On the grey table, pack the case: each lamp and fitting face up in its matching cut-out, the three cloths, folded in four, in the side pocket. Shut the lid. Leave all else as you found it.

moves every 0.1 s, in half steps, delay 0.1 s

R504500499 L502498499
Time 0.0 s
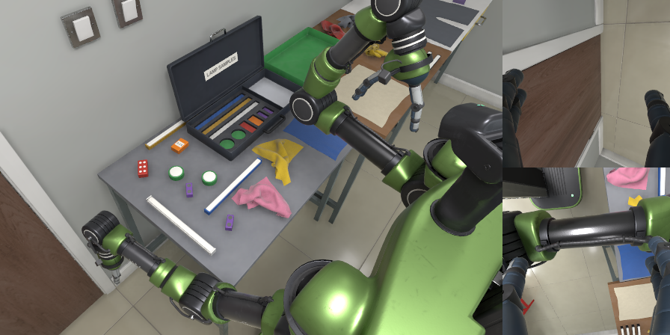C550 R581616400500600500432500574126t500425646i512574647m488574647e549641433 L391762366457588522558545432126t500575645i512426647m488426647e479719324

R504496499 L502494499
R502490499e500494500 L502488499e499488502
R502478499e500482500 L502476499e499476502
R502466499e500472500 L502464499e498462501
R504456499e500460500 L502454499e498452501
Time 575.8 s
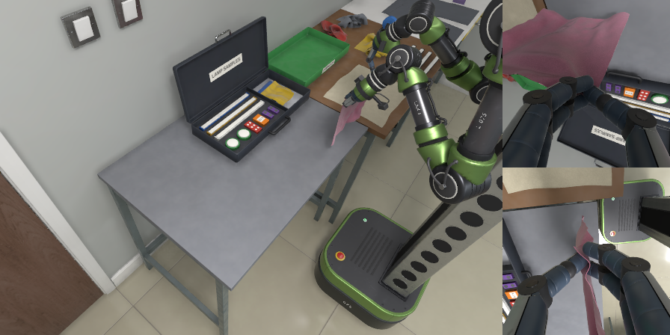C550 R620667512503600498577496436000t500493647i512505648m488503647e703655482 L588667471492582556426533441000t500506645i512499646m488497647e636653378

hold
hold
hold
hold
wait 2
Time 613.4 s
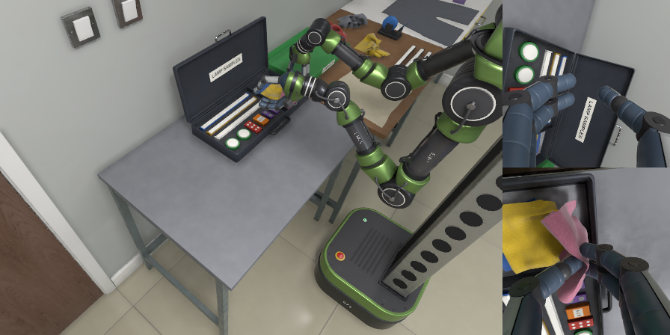C550 R558704544510599492577487437000t500489645i512501647m488502647e642674507 L514661462423558526445418518024t500522645i512480647m488480647e622695402

R505526496496500495500
R500522500
R492516507
R485512513501500502500
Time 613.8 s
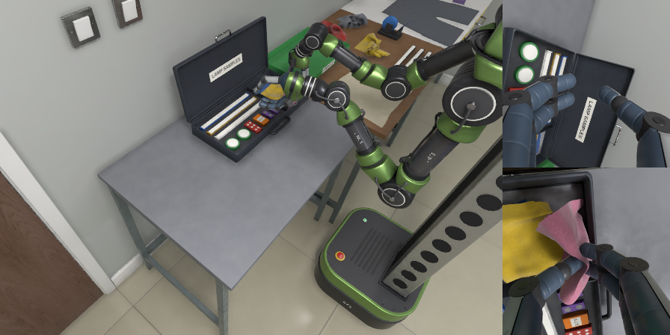C550 R558708544513599490576484437000t500489645i512501647m488502647e642673507 L514661462422558526445418518024t500522645i512480647m488480647e622695402

R482508516501500504500
R480506518
R478504519504500505500
R476504519504500505500
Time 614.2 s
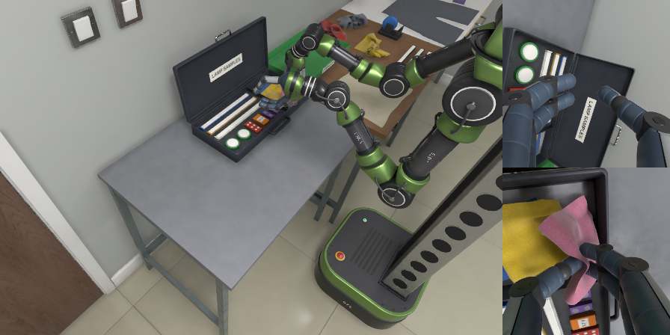C550 R554710547511599491577486437000t500489645i512501647m488502647e639671508 L514661462423558526445418518024t500522645i512480647m488480647e622695402

R478506519504500505500
R478506519504500505500
R478508519504500505500
R478508517504500505500
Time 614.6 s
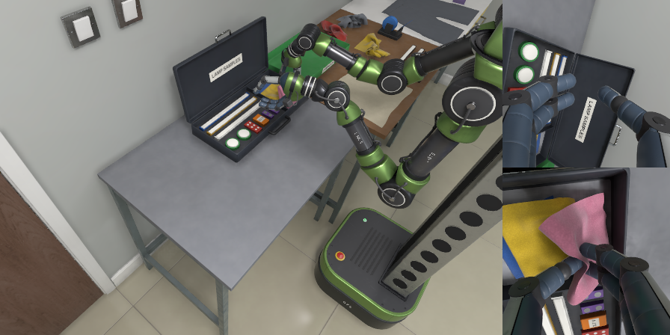C550 R550711551509599493577489437000t500489645i512501647m488502647e637669510 L514661462422558526445418518024t500522645i512480647m488480647e622695402

R478510517504500505500
R478508517504500505500
R478510519504500505500
R478510519506500505500
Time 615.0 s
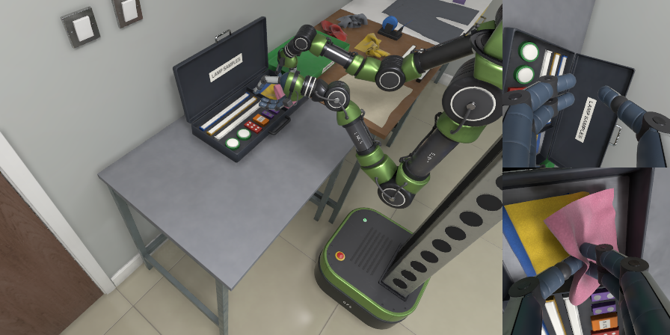C550 R546713554506600495577492437000t500489645i512501647m488502647e635666511 L514661462423558526445418518024t500522645i512480647m488480647e622695402

R480510518506500505500
R480512516
R482516516503500503500
R481518514
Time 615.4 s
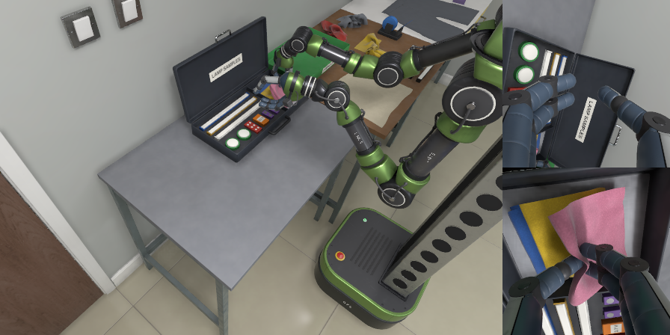C550 R542716557504600497577495437000t500489645i512501647m488502647e632663513 L514661462422558526445418518024t500522645i512480647m488480647e622695402

R483520513501500504500
R483518513501500504500
R484518515504500505500
R486520515
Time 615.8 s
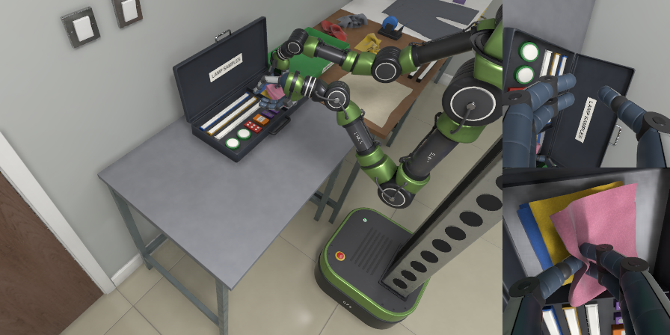C550 R538719560503600498577497437000t500489645i512501647m488502647e630659514 L514661462422558526445418518024t500522645i512480647m488480647e622695402

R487520512
R489520512
R490520509
R492518509
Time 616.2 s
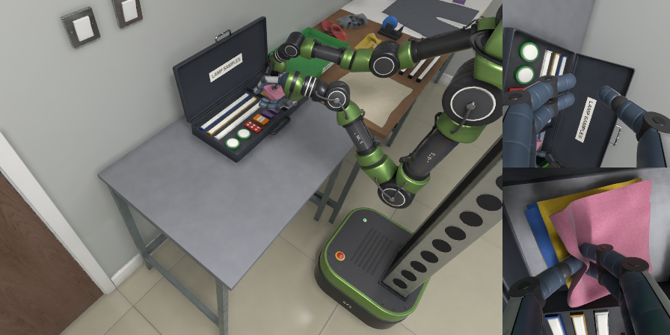C550 R535723562502600499577498437000t500489645i512501647m488502647e626654516 L514661462422558526445418518024t500522645i512480647m488480647e622695402

R495514506
R499510502
hold
hold
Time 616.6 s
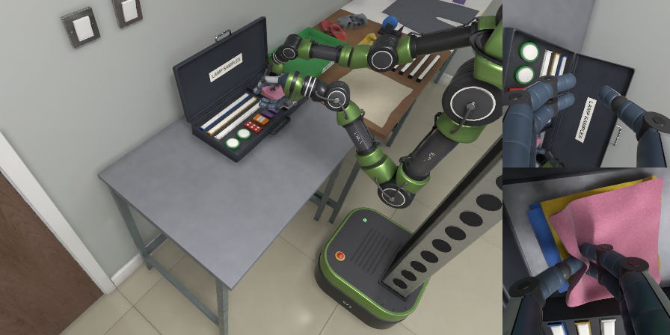C550 R534726563502600499577498437000t500489645i512501647m488502647e624650517 L514661462423558526445418518024t500522645i512480647m488480647e622695402

hold
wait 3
R506496498
hold
hold
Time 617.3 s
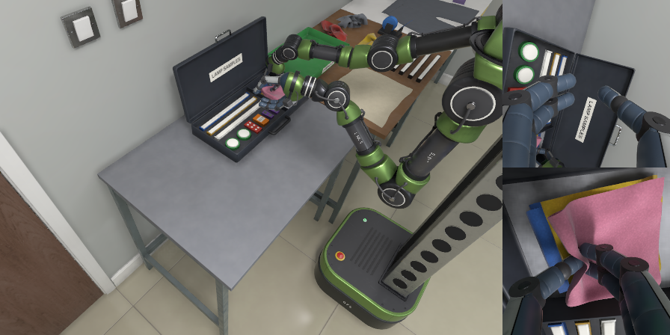C550 R535726563502600499577498437000t500489645i512501647m488502647e625651517 L514661462423558526445418518024t500522645i512480647m488480647e622695402

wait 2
R502498499501500502500t500508497i500494497m500494497
Rt500498499i500507499m500507499
R501496502503500503500t500486500i500516499m500516499
R499496502503500503500t500482501i500521500m500523500
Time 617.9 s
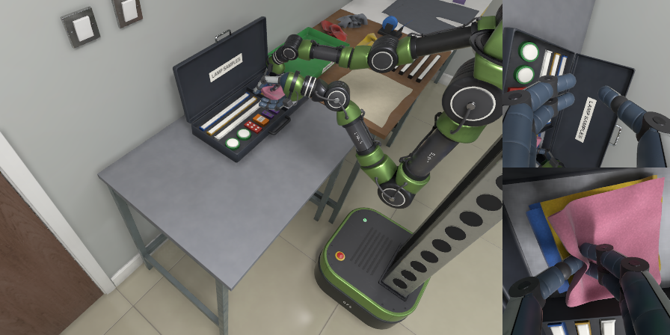C550 R534726563501600499577499437000t500488644i512504646m488504646e625652517 L514661462423558526445418518024t500522645i512480647m488480647e622695402

R499496502504500505500i500520501m500520501
R499496502504500505500i500514501m500513501
R499496502504500505500
R497496503504500505500m500503500
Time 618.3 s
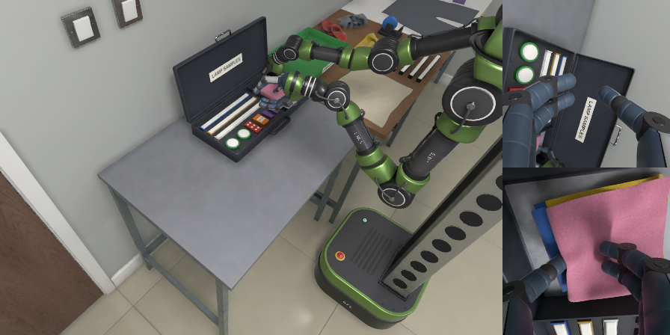C550 R533725564498600501577502437037t500472646i512526647m488526647e626653516 L514661462423558526445418518024t500522645i512480647m488480647e622695402

R497498503504500505500
R497496505504500505500
R499496504504500505500
R499496502504500505500
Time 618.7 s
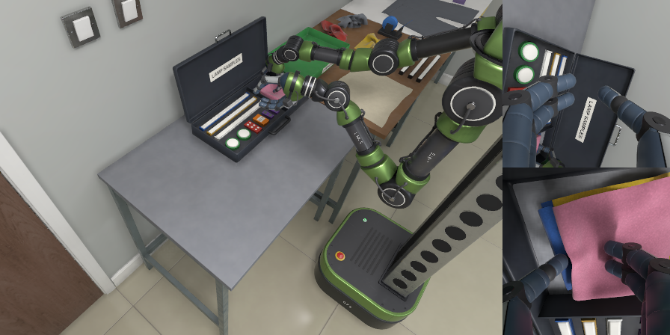C550 R532725564495600503577506437039t500471646i512527647m488528647e626654516 L514661462423558526445418518024t500522645i512480647m488480647e622695402

R499496502
R501496502503500503500
hold
hold
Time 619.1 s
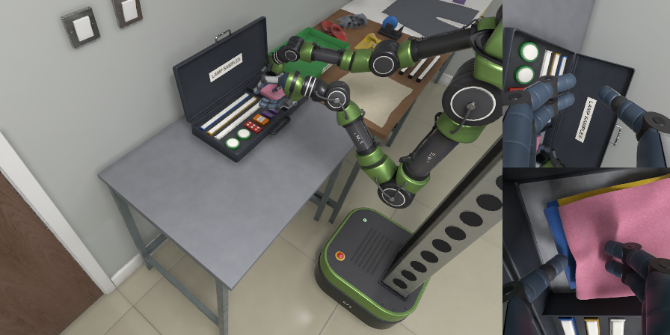C550 R532725565493600505577509437039t500471646i512527647m488528647e627655516 L514661462423558526445418518024t500522645i512480647m488480647e622695402

hold
R502494499
R502490499
R503480497
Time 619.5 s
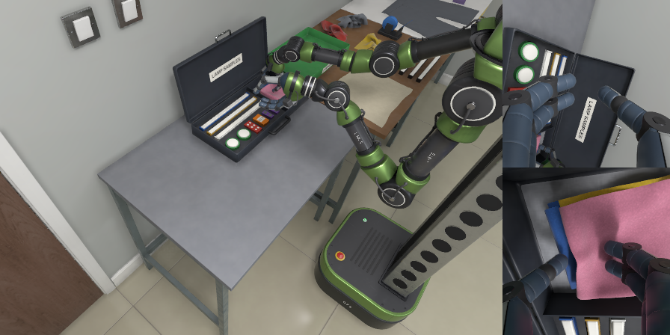C550 R532724565493600505577509437039t500471646i512527647m488528647e627655516 L514661462423558526445418518024t500522645i512480647m488480647e622695402

R505474496
R505468496
R506464498
R511458495
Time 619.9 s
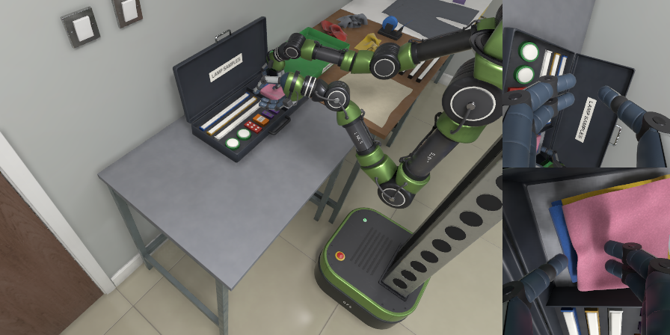C550 R532720565493600506577509437039t500471646i512527647m488528647e628657515 L514661462423558526445418518024t500522645i512480647m488480647e622695402

R520452490
R532444482
R541438477
R547436474
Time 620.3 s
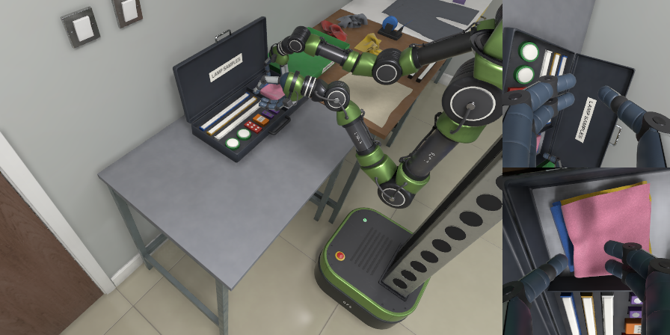C550 R536711562493600506577509437039t500471646i512527647m488528647e633664513 L514661462423558526445418518024t500522645i512480647m488480647e622695402

R548434473
R548436473
R545440476
R536452481
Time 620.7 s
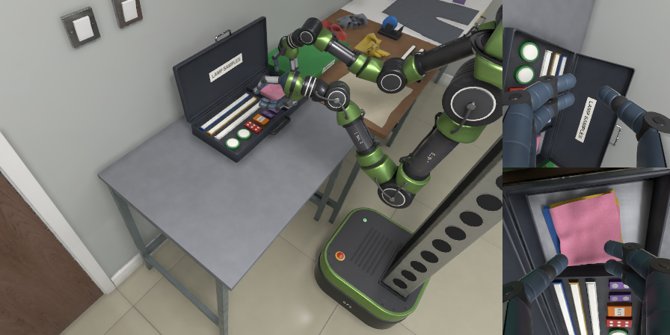C550 R544700558492600506577510437039t500471646i512528647m488528647e638670510 L514661462423558526445418518024t500522645i512480647m488480647e622695402

R527466486
R516480491
hold
hold
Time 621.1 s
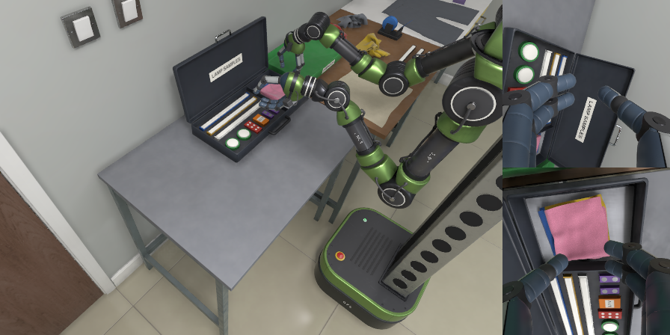C550 R547696556493600506577509437039t500471646i512528647m488528647e640671509 L514661462422558526445418518024t500522645i512480647m488480647e622695402

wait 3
R502498499
hold
hold
R510496497t500492500i500508500m500508500 L499494511500502500500t500505500i500495500m500495500
R522494496502504501500t500484500i500517500m500516500 L495490524499502498500
R541490490502506501500t500477500i500524500m500523500 L487482550499504496500
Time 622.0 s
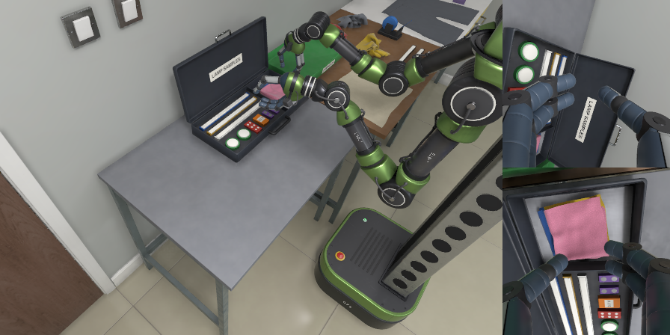C550 R548695556493600506577509437047t500467646i512531647m488531647e640672509 L514660463423558526445418519029t500524645i512478647m488478647e621695404

R557486488503510503500t500474500i500527500m500526500 L483476570496506495500t500501500
R568482484503510503500t500476500i500527499m500523500 L478470588496508493500i500499500
R574480482504512505500t500477499i500519500m500520500 L476468597495510491500
R578478481506512505500i500511500m500512500 L475466599497510490500
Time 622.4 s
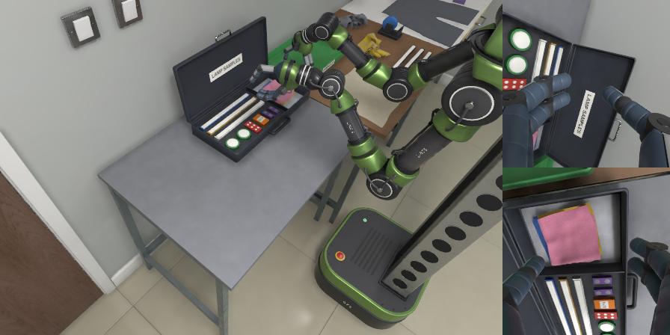C550 R557693554491599508573512433107t500437646i512563647m488561647e648678506 L510657475426561528443421522034t500526645i512475647m488475647e610692414

R578480481506512505500t500491499i500508499m500510499 L473466600497510490500
R580480481505512503500 L473464600497510490500
R579480479505514503500 L473464600495510491500
R578480481505514503500 L475464599495510491500
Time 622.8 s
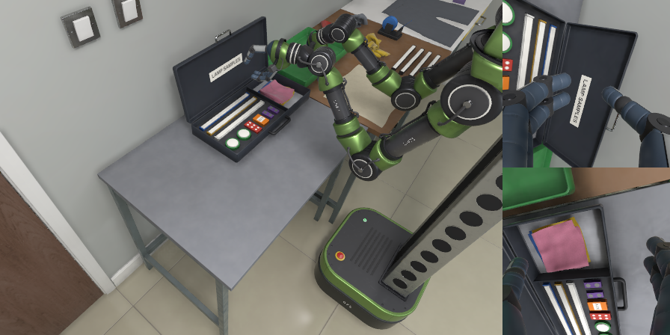C550 R571690551489599512568517428126t500425645i512573647m488573647e657684501 L505651493431566530440425527034t500526645i512475647m488475647e598685428

R577480479503512503500 L475466599497510490500
R576480482503512503500 L474470595497510490500
R572482483505512503500 L474474589497510490500
R566486485505514503500 L475482578496510493500
